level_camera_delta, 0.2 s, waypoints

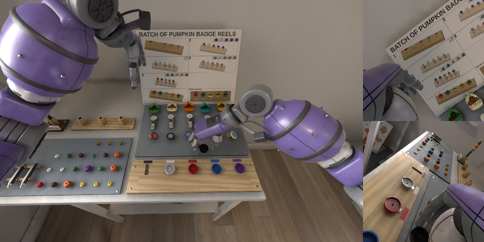R 75 434 251, 1 100 0, -100 1 2, 26, tips 15 26 124, 25 66 126, 6 67 126, -10 40 61. L -126 242 387, 0 100 -1, 0 -1 -100, 96, tips 15 12 123, 21 -106 124, 4 -106 125, -13 -107 122. Base. Head 0 50. Camera 477, 0 77 64, 100 0 0

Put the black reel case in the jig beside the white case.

R408500467499500501486t501506499i500496500m500497500r500500500 L500500500501500500500 B500500500 E504501
